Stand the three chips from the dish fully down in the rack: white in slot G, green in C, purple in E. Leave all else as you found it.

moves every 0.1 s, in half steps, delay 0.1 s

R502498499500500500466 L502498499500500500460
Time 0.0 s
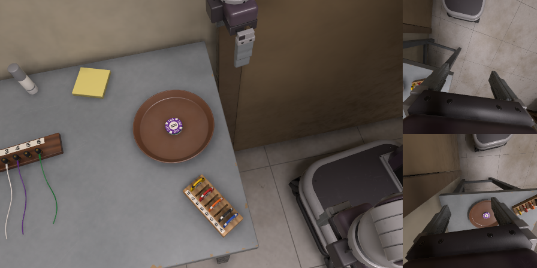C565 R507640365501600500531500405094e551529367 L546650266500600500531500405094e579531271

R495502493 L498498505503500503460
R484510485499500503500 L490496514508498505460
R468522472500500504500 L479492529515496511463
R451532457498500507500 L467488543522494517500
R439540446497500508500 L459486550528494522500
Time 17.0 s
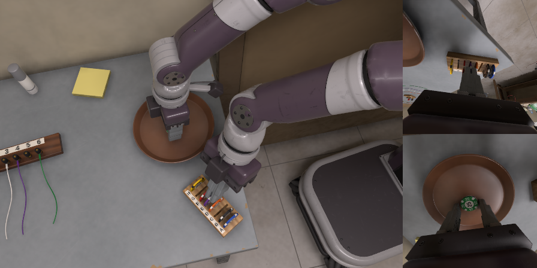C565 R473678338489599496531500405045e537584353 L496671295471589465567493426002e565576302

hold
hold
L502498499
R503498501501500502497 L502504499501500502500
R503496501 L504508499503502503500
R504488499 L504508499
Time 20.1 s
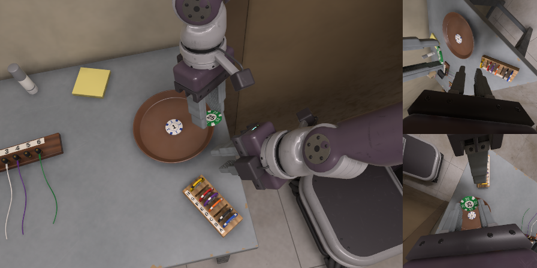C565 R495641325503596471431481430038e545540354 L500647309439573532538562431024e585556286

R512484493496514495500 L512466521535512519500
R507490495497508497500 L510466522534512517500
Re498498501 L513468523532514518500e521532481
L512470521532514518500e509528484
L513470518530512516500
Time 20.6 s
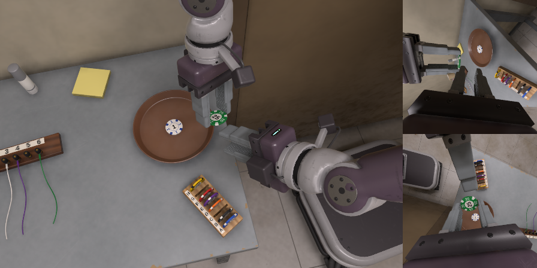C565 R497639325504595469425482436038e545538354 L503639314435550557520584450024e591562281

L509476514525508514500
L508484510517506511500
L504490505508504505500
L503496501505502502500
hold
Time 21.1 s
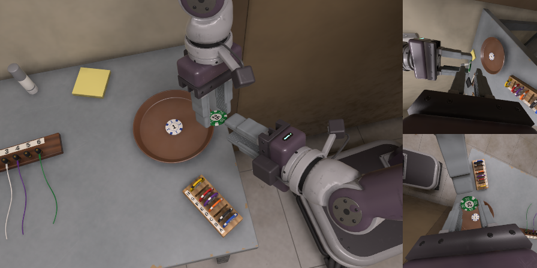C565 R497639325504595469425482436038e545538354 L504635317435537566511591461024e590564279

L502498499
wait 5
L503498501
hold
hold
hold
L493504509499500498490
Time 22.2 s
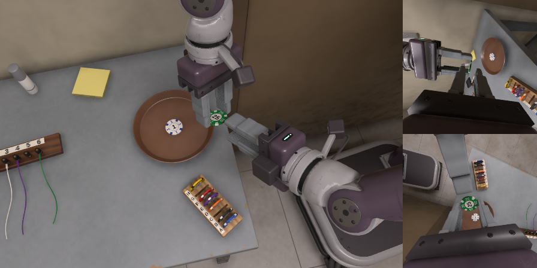C565 R497639325504595469425482436038e545538354 L504635317435536566511591461024e590564279

L484510519
L479512523
L483510522
L492504512
hold
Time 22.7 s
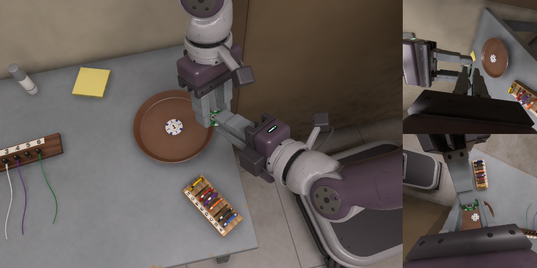C565 R497639325504595469425482436038e545538354 L500638322435537566512591461014e587568282

hold
hold
L502498499500500500486
hold
hold
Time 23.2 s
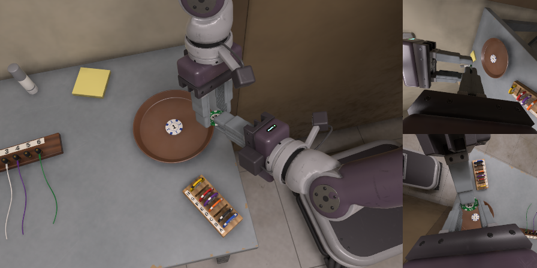C565 R497639325504595469425482436038e545538354 L500638322435537566512591461003e587568282

hold
L503498501
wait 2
R504498499501500502514 L502498499
hold
R502496499
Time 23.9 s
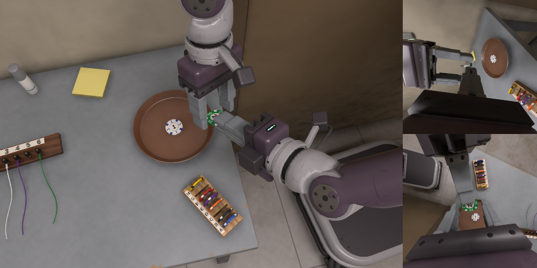C565 R497639325503595469425482436052e545538354 L500638322435537566512591461002e587568282

hold
hold
hold
R501494502 L509494495
R500484506500496500500 L520490484
R495488510501488504500 L522490472493496498500
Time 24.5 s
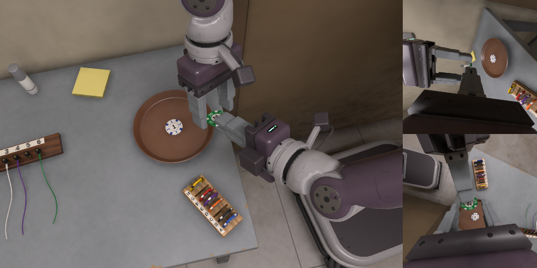C565 R496638325504595469426482435052e546537355 L501637320435537566512591461002e588567281

R487508511505478507500 L517502466482494492500
R482528513507472508500 L509514467475492486500
R477536513510468509500 L499524470470490484500
R477536513511466511500 L496526472468488482500
R477536513509466512500 L496524472468486482500
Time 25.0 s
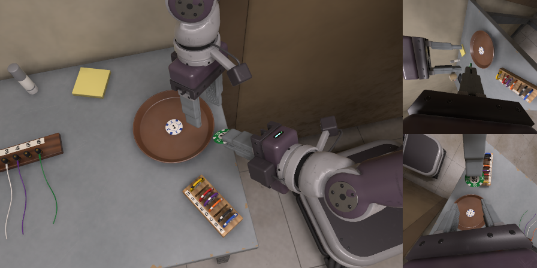C565 R491644329504597476446482418052e542544354 L502641312436557551525579444002e589560282

R477536513509466512500 L499524470468486482500
R477536513509466514500 L499524470468488482500
R476536511509466514500 L497522471468488482500
R477536513509464512500 L497524471468488482500
R475536514511464511500 L499522470468488484500
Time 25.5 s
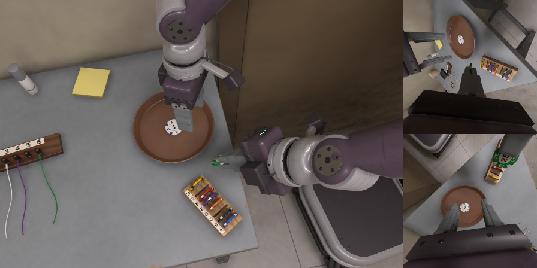C565 R485654332501599485476485404052e539555353 L501648304442577525543555428002e583553286

R475536514511466511500 L499522470468488484500
R476534511509468512500 L500520472468488484500
R478530510508470510500 L499518475471488485500
R480528510508472510500 L501516474472490487500
R480530510509470512500 L505518473472490487500
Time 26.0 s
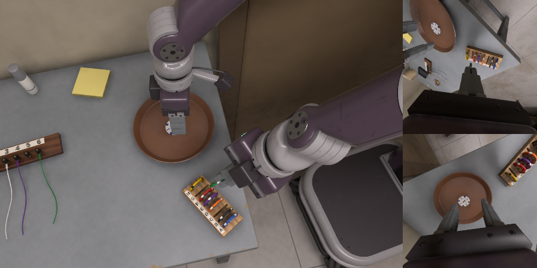C565 R478663335496600492506492400052e537566353 L500653297452587497556528422002e569546293

R478532510509468512500 L506522470471488485500
R478534510509468512500 L506522472470488484500
R483536511506474510500 L504520477473490485500
R488534507505484507500 L504520483481492488500
R496530501501494504500 L503520490489496494500
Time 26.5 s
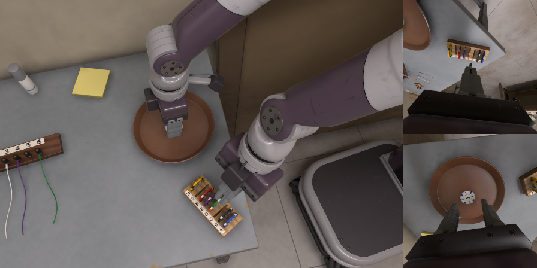C565 R472673338489599496530499405052e536578353 L500658291465589472565502424002e566554298

R502518499501498502500 L502514495
R504508499 L503506497498500501500
hold
hold
hold
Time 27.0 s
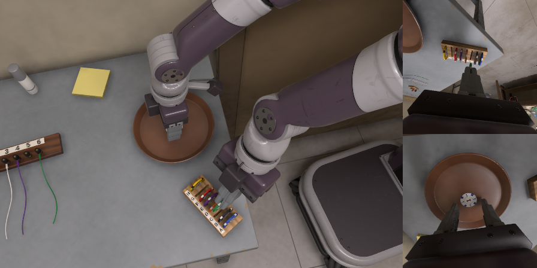C565 R472676338489599496531500405052e536581353 L500661290466589470565500424002e565557298

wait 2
R503504501500500500493 L502506499497498499500
R503510501 L502516499497498497500
R502514499 L502526499497498497500
R502510499 L504528499497498497500
R504508499 L504524499
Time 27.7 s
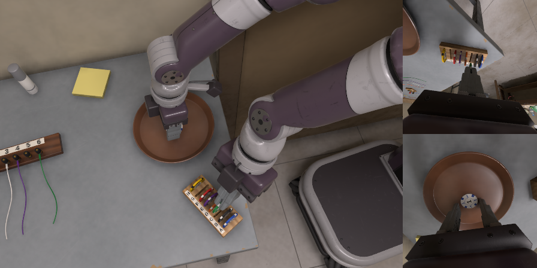C565 R472678338489599496531500405045e537586353 L500665290468589468566497425002e565563299

L502516499
R504498499 L504510499
L504504499
hold
hold
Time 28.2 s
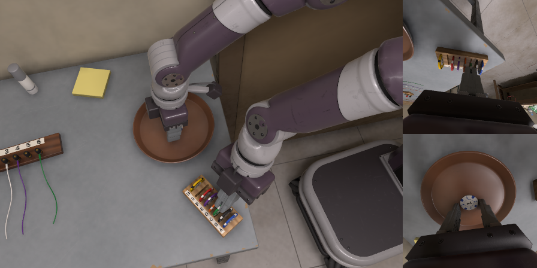C565 R472679338489599496531500405045e537586353 L500669290469589467566496425002e564566299

hold
L502498499
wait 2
L502506499
L502512499
L502510499
hold
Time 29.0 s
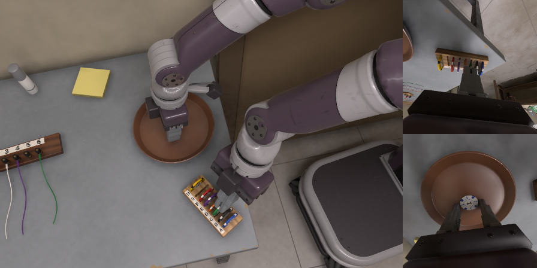C565 R472679338489599496531500405045e537587353 L500669290468589466567495426002e564568299

hold
L504502499
L504496499
L504494499
hold
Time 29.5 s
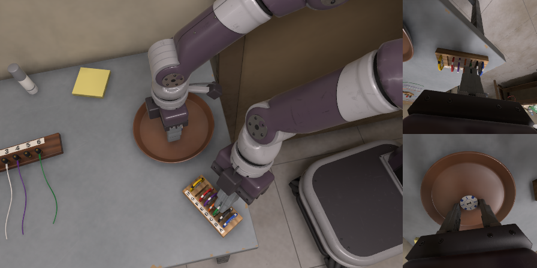C565 R472679338489599496531500405045e537586353 L500669290469589467566496425002e564567299

hold
hold
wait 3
L504506499
L503512497
L503510497
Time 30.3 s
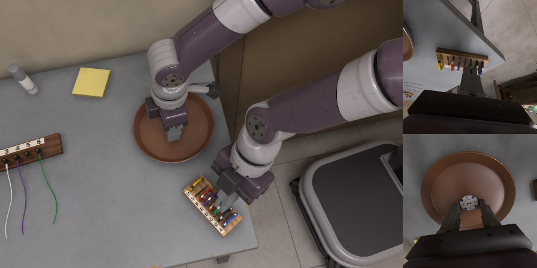C565 R472679338489599496531500405045e537586353 L500670290469589467566496425002e564568299

hold
hold
hold
hold
R502498499500500500491 L502498499
hold
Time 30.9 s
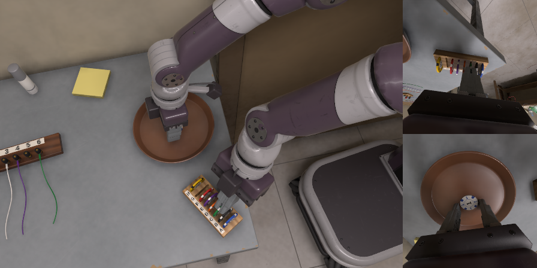C565 R472679338489599496531500405045e537586353 L500671290469589467566496425002e564568299

hold
hold
R504498500501500502497
L504504499501500502500
R504498499500500500500 L504508499503502503500
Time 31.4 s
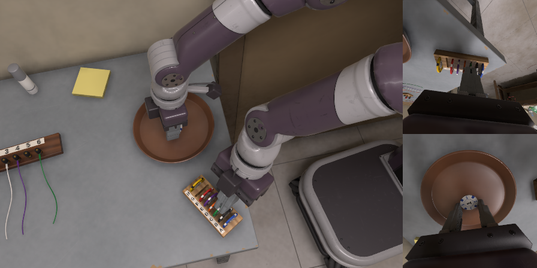C565 R472679338488599496531500405038e537586353 L500671290468589467566496425002e564569299

R504490499 L502508499
R504480499 L502504499
R506462498500502500500 L502502499501500502500
R507450497499506498500 L504500499501500502510
R515450494496514495500 L504500499502500499505
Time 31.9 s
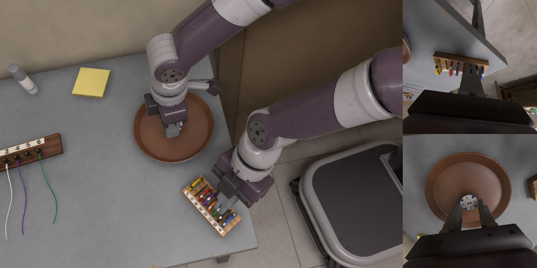C565 R472673338489599496529500404038e536579353 L500673290467589468566498425007e564569299

R522458490493522492500
R525464488493528492500 L504500499500500500500
R527466487492530490500
R527466487492530490500 L504498499501500502500
R527468487492528490500 L504494499503502503500
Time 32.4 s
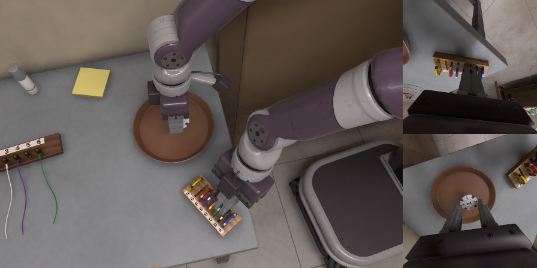C565 R478664335494599492505492400038e537566353 L500673290467589469566498425004e564569299

R527470486492528490500 L502480499
R525468486492530490500 L502464499
R525466488492530490500 L503446503503500501500
R527468487492530490500 L505436507508502505520
R525468488492528490500 L503446514519506510500
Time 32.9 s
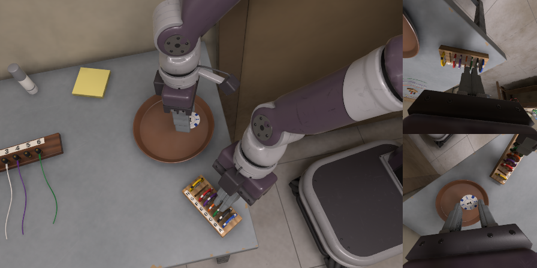C565 R484656332499599485478486404038e538557353 L500663291464589472565503424006e565559298

R525468486492528490500 L504460522527510515500
R523472487493526492500 L503472525530512516500
R521474488495524491500 L506476526529512515500
R520474490495522491500 L507478525528510513500
R520476490493522494500 L509480522526510512500
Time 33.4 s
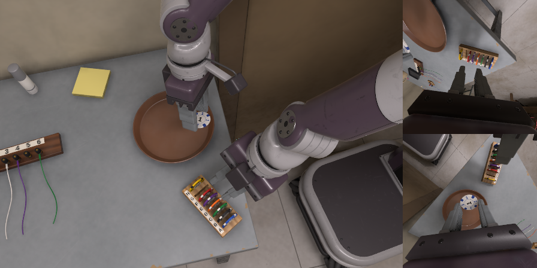C565 R489649329503598479455483412038e540549353 L500655298451587498555529422024e569549293

R518478491493520494500 L512480519523508510500
R520476490495522493500 L510478522524510512500
R522472490495524491500 L507474525529512515500
R523470487493526492500 L508472527532512518500
R523470487493528492500 L509470529535512519500
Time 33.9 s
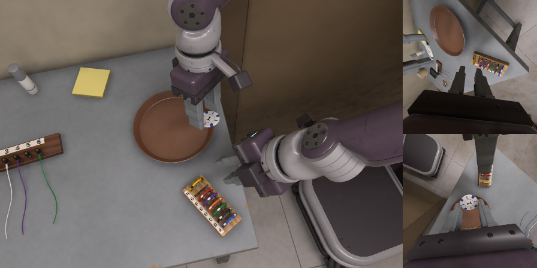C565 R494643326503596473437481425038e543542354 L501650304442578522544553428024e586557286

R522474490493524492500 L509468529535514519500
R516480492495518493500 L507466529535514519500
R509486495497512497500 L505466530535514519500e521528483
L505466530533514519500e505518485
R504496499499502498500 L506466528533512519500e497512486
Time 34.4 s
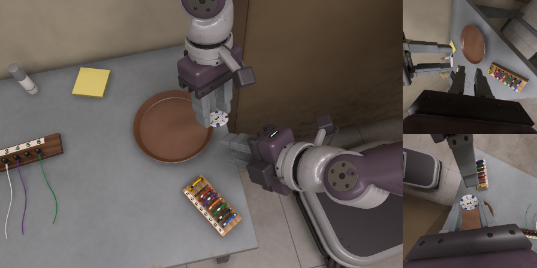C565 R497639324503595469425481436038e546538354 L503642312435557550526578443024e595565282

L507468525532512518500e491514488
L505472519527510515500e489512489
L506480515522508513500e488510492
L504486509514504508500e490506495
L503494503506502504500e492504497
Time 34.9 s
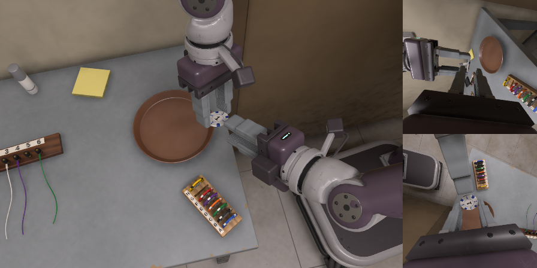C565 R497639324504595469425482436038e545538354 L504636317434538565512591460024e593567280

hold
hold
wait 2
L503498501
hold
hold
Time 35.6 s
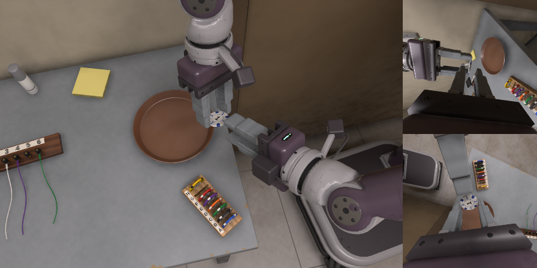C565 R497639324504595469425482436038e545538354 L504635317434537566511591461024e593567280

hold
L494502507500500500490e486500503
Re503506501 L487506516e473498508
L482508520499498498500
L486508518
L491502510500500500500
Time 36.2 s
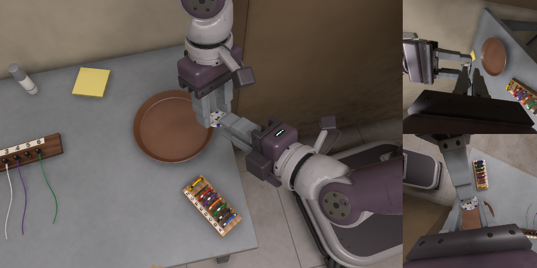C565 R497639324504595469425482436038e546539354 L502637320434537566512591461014e589567281

hold
hold
hold
L504498500500500500486
hold
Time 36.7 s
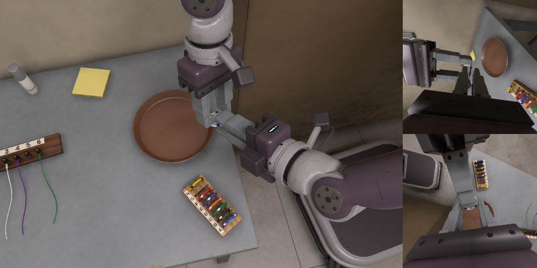C565 R497639324504595469425482436038e546538354 L500638321434537566512591461014e588568282

hold
hold
R502498499499500503500
hold
hold
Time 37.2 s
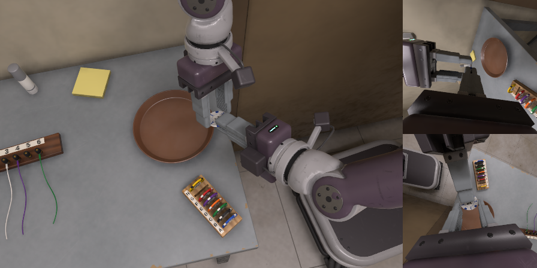C565 R497639324504595469425482436038e546538354 L500638321434537566512591460002e588568282

L502496499
hold
hold
hold
L501496497
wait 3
R503498501500500500514
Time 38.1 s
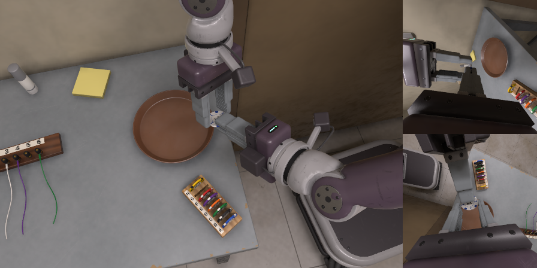C565 R497639324503595469425482436038e546538354 L500638321435537566512591460002e588568282

hold
hold
hold
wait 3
Le491496499
Re496502500 Le483488500
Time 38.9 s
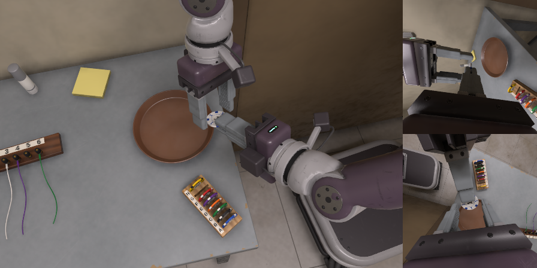C565 R497639325504595469425482436052e546538354 L500637321434537566512591461002e588568282

R503494501 L507496495
R502484506 L518492485
R503464507 L521490477495498498500
R503446507 L513500473485494493500
R502442506 L501512476476490488500
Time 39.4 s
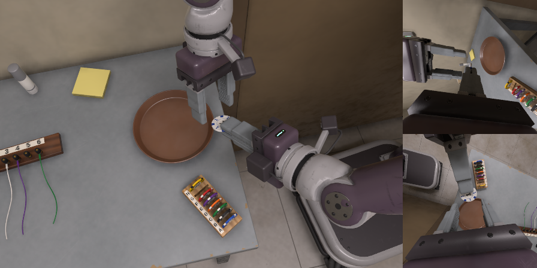C565 R497634326503595469425482436052e547536355 L503636317434540564514590458002e588564281

R501452504 L493522481470490484500
R501468502 L487526483468488482500
R502484499 L485524484468488482500
L487524483468488482500
L487522483468488482500
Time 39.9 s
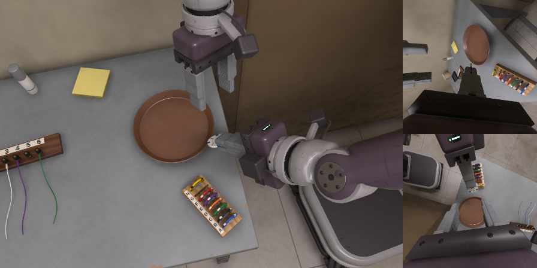C565 R497625326503595469425482436052e549530356 L499644312437566542532571437002e585557285

L488524481468486482500
L489522483468486484500
L489520483471488485500
L491516486475490486500
L493514488478492487500
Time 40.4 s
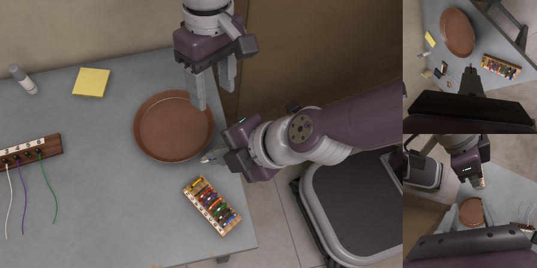C565 R497625326503595469425482436052e549530356 L495649308445582516548547426002e574551292

R502498499 L493512488479492491500
L493510488480492493500
L495508487480492493500
L493508488479492489500
L493512488477492485500
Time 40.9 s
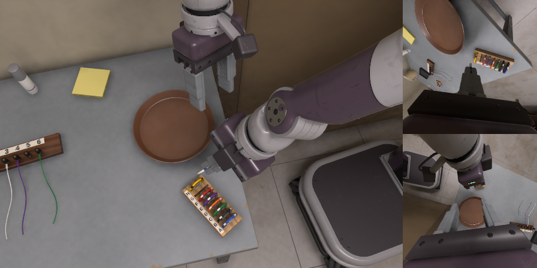C565 R497625326503595469425482436052e549530356 L494653304452588496557527422002e566550297

L491516488473490485500
L490516485471490485500
L491516486473490487500
L493516488479494491500
L497516493488496496500
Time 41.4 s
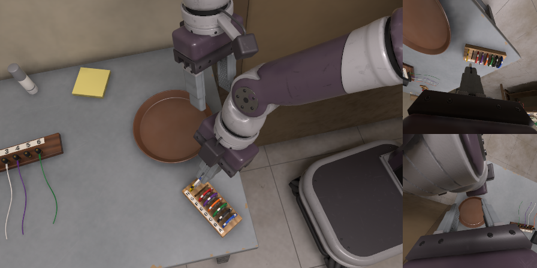C565 R496625327503595469425482436052e549530356 L491659301466590472565502424002e565565302

L500512496
hold
hold
hold
L502498499
hold
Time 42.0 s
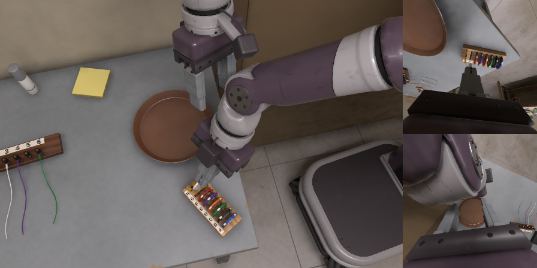C565 R497625327504595469425482436052e549530356 L491661301466589470565500424002e565569303

hold
hold
L501506497497498499500
L501518497495498498500
L501526497495498498500
L501528497497498499500
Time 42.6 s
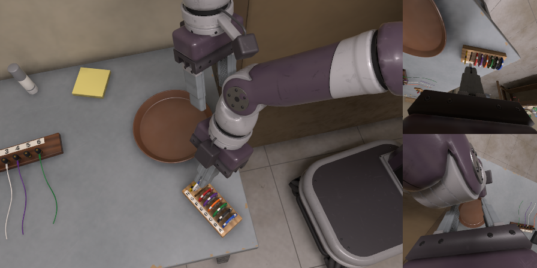C565 R497625327503595469425482436052e549530356 L491663301468589468566497425002e566575303

L504524499
L504518499500500500500
L504510499
hold
L502500499
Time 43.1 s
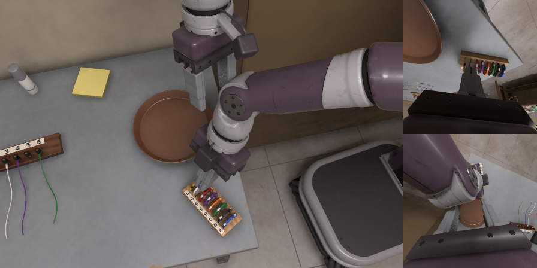C565 R497625327504595469425482436052e549530356 L490668300469589467567496426002e566582303

hold
L504498499
hold
hold
hold
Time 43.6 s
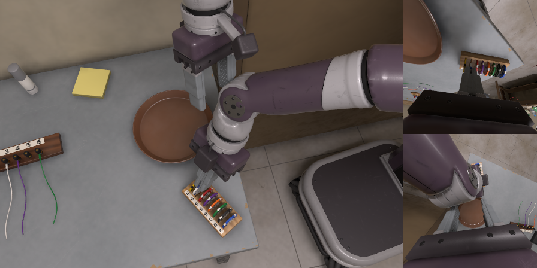C565 R497625327504595469425482436052e549530356 L490669301468589467567496426002e566583303

hold
hold
L506498498
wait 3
L506504498
L507512497
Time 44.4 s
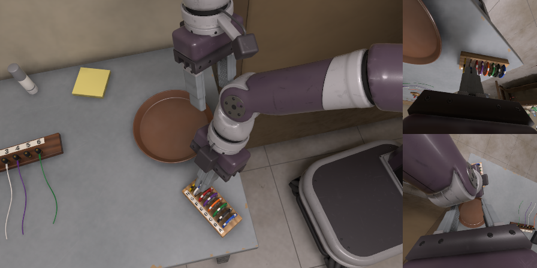C565 R497625327504595469425482436052e549530356 L490669300469589467567496426002e566582303

L507510497
hold
hold
L506500498
L504494499
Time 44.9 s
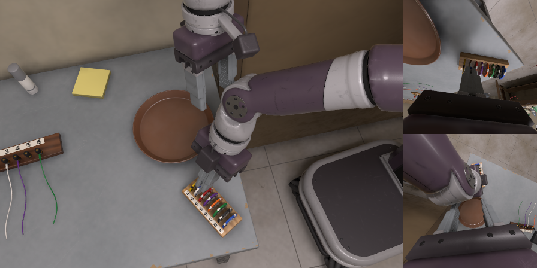C565 R497625327503595469425482436052e549530356 L491669300468589467567496426002e566582303

hold
hold
hold
hold
L504496499
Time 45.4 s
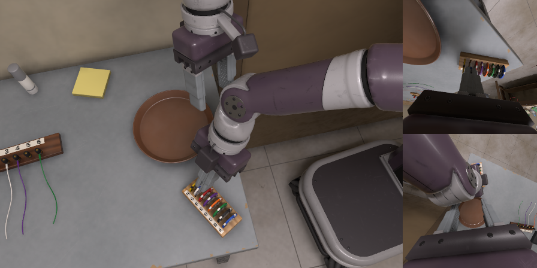C565 R497625327503595469425482436052e549530356 L491669300469589467567496426002e566582303

hold
hold
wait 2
L501496497500502500500
hold
hold
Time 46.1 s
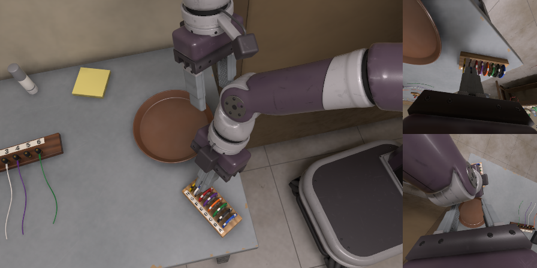C565 R497625327504595469425482436052e549530356 L490669300468589467566496425002e566582303

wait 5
L504500500504504505500
L504502500510510509500
L504500500
hold
L504498500
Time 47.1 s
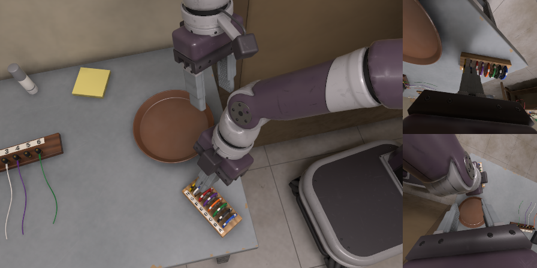C565 R497625326504595469425482436052e549530356 L491669301463589473563502422002e565576302

hold
hold
hold
hold
L504496499497494497500
L502494499491490493500
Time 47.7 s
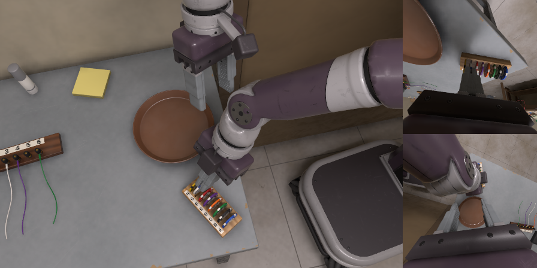C565 R497625327504595469425482436052e549530356 L491669301464589472563501422002e565577303

L502494499493492494500
hold
hold
hold
hold
hold
